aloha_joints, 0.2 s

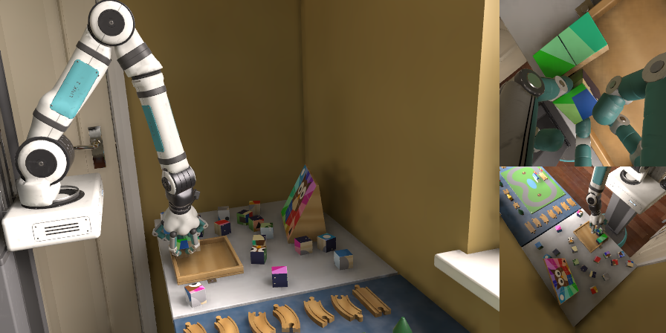R joints 2 27 142 64 26 25, 367 88 55, 0 40 -92, 0 -92 -40, 37, tips 0 -31 147, 26 -8 108, 14 20 147, -14 20 148, -25 -8 108. Torso joints 632. Base. Camera 258 -1185 631, 24 93 -27, 96 -26 -6
[0.041, 0.467, 2.486, 1.122, 0.456, 0.444, 0.23, 0.000, -0.031, 0.147, 0.026, -0.008, 0.108, 0.014, 0.020, 0.147, -0.014, 0.020, 0.148, -0.025, -0.008, 0.108, 0.632, 0.000, 0.000, 0.000]

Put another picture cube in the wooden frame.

[0.034, 0.483, 2.490, 1.168, 0.446, 0.401, 0.14, 0.000, -0.018, 0.142, 0.026, -0.008, 0.108, 0.014, 0.009, 0.143, -0.014, 0.010, 0.144, -0.025, -0.008, 0.108, 0.632, 0.000, 0.000, 0.000]
